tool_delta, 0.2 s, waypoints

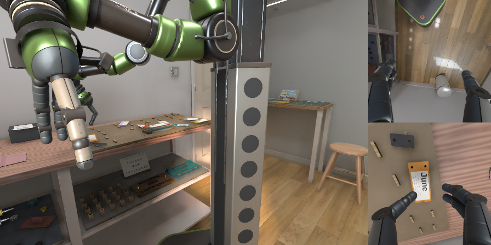R -493 189 877, -9 100 -1, -85 -9 -53, 50, tips 0 -34 145, 12 33 146, -12 33 147. L -169 82 251, 0 100 0, 71 0 -70, 126, tips 0 75 145, 12 -74 147, -12 -74 147. Base. Camera 295, -1 22 98, 100 3 0

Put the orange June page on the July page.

R500499499500500500501t500500500i500501500m500500500 L502500499500500500500 B500500500
